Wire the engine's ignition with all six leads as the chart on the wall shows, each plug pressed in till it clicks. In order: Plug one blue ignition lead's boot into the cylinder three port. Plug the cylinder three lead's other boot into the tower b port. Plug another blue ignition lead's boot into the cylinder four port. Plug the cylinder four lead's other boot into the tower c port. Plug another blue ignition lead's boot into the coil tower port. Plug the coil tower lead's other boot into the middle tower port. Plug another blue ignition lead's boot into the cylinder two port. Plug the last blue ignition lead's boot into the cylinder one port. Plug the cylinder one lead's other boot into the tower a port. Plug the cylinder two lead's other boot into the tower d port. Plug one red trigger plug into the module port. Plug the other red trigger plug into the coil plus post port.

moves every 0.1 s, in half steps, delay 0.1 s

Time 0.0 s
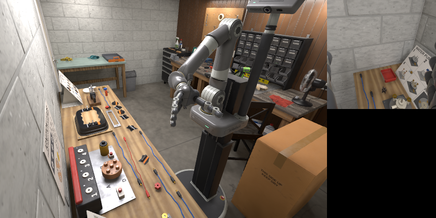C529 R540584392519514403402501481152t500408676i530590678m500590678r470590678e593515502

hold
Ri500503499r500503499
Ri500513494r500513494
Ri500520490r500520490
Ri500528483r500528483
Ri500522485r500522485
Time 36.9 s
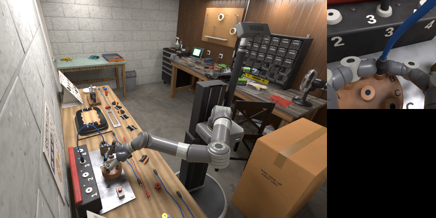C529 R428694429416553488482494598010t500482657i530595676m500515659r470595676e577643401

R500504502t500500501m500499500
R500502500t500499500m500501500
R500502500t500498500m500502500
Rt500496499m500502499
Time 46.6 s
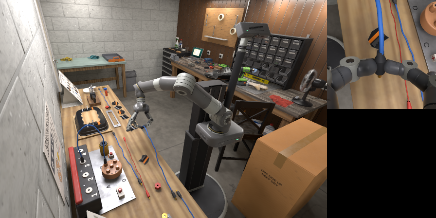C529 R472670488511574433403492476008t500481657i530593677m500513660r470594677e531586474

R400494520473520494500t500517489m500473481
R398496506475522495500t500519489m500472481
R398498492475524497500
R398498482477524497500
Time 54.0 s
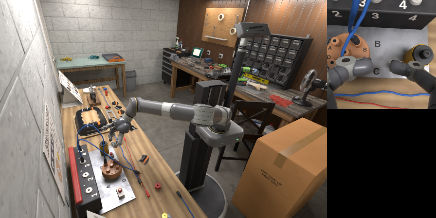C529 R436675449450582473451499587023t500476658i530625657m500522660r470622659e557603421

R564512469516520471500
R562516469514520472500
R560520469514518470500
R558522470512518470500e514526482
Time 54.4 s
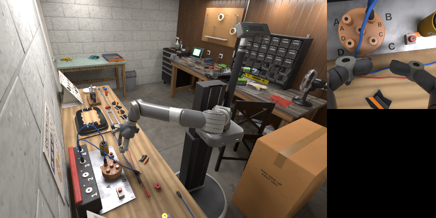C529 R451678443465593489465498594023t500476658i530625657m500522660r470622659e567606413

R556526470512520468500
R554532470510520468500
R549540473508520469500
R543544476508520469500
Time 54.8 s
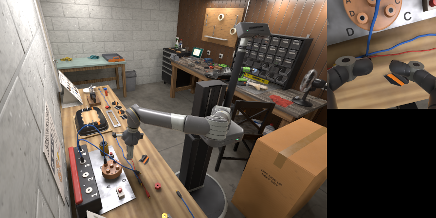C529 R464684436485599500479497598023t500476658i530625657m500522660r470622659e569611410

R535552479506520469500
R530560484506520469500
R521560489504518471500
R513554492501514476500
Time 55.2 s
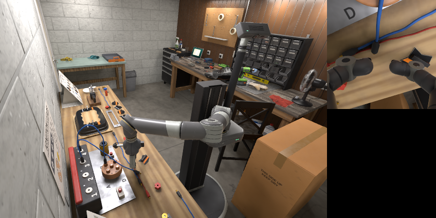C529 R473697431511599506495495600023t500476658i530625657m500522660r470622659e561619411

R508532497500508486500
R504512499
R502500500500500498500
hold
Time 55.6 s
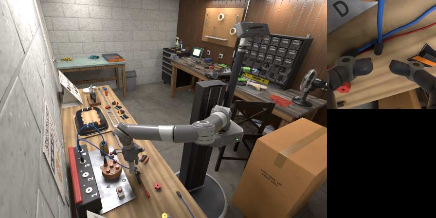C529 R475703430520598505500494600023t500476658i530625657m500522660r470622659e558621413

hold
hold
hold
R502524498498504502500t500498500m500503501e505522491
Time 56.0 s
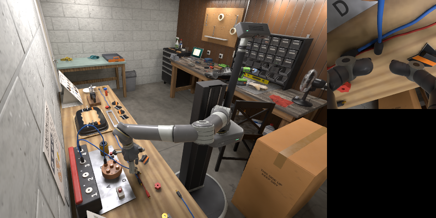C529 R475703431521598505500494600023t500476658i530625657m500522660r470622659e557620413

R504544497499506504500
R504546497501506504500t500498500
R500534500m500501500
R500528502
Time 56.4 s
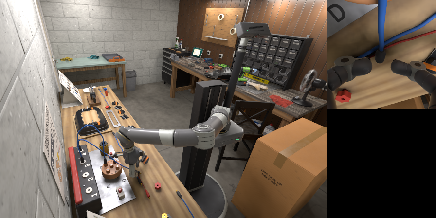C529 R475710430519598504504495600027t500474658i530625657m500524660r470622659e558626411

R500522500
hold
R500502500
hold
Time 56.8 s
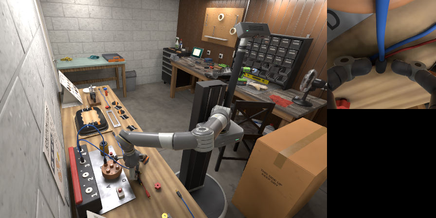C529 R475714430519598504504495600027t500474658i530625657m500524660r470622659e558629411

hold
hold
Rt500499500
R500502502
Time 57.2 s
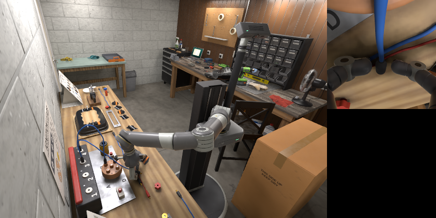C529 R475714430518598504504495600027t500474658i530625657m500524660r470622659e558629411

hold
hold
hold
Rt500500501m500499500r500503497
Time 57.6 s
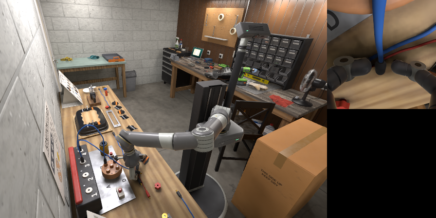C529 R475715430518598504504495600028t500473658i530625657m500524660r470622659e558629411

Rt500505500m500495500
hold
Rt500505500m500495500r500503497
Rt500503500m500495500
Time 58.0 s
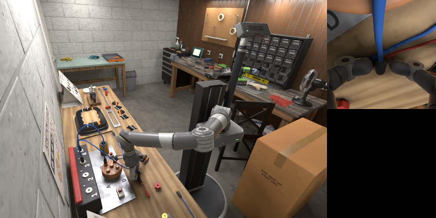C529 R475715430518598504504495600022t500476658i530625657m500521660r470622660e558629411

Rt500503500m500495500
Rt500503500m500495500
Rt500499500m500499500
Rt500507496i500497502m500487493r500502498
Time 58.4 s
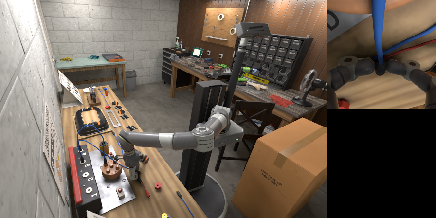C529 R475715430518598504504495600014t500479658i530625657m500516661r470621660e558629411

Rt500514492i500494505m500477486r500498501
Rt500519489i500493506m500471480r500495504
R500486502501500504500i500492506r500493505
R496466503499498508500i500492506m500473482r500495504
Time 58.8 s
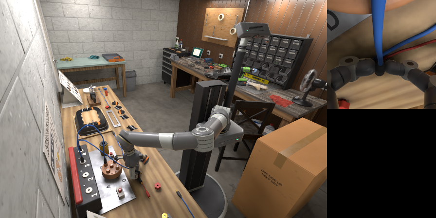C529 R475715430518598504504495600010t500480657i530620661m500513659r470616665e558629411

R494444501500498516500i500492506r500497502
R490428503501496522500i500492505r500499500e540472484
R486420504500494526500i500492505e548472483
R481412507501494532500i500492505e554474482
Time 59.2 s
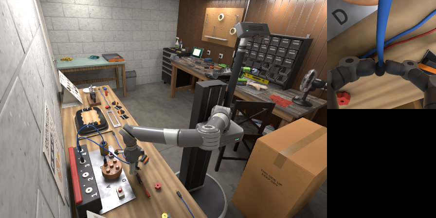C529 R473704431507600505503495600010t500481657i530610668m500514659r470607671e564624408

R477414509501494534500i500492505e556480482
R477424507501494536500i500492504r500505497
R473438508499494536500i500496502
R469450510499494536500i500497501
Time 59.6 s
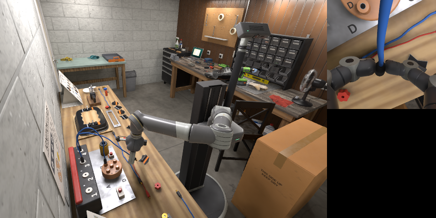C529 R467684433478597504499496600010t500481657i530599675m500514659r470604673e579619404

R465458511499494536500i500497501
R461466512497494537500
R455480510497494537500e518542485
R447496512495496539500
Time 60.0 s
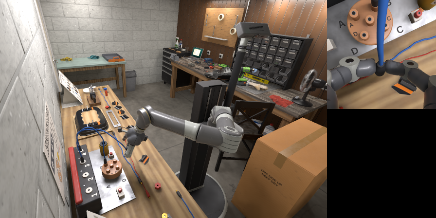C529 R458675435453588501495496600010t500481657i530595676m500514659r470608671e584623401

R445516508495496539500
R448534503495494537500
R452544503497494535500
R458548502496496531500
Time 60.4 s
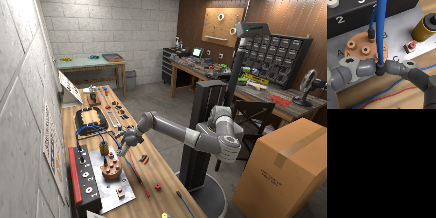C529 R446679436431572496491498600010t500481657i530595676m500514659r470608670e584638399

R472536500497498523500
hold
R500506500
hold
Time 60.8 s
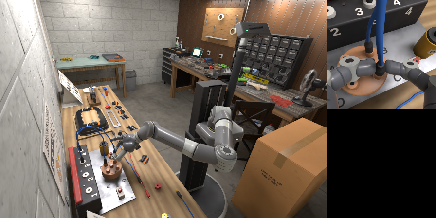C529 R441684436422563494490498600010t500481657i530595676m500514659r470608670e584646399

hold
hold
R494508499498500500500e490512503
R488514500
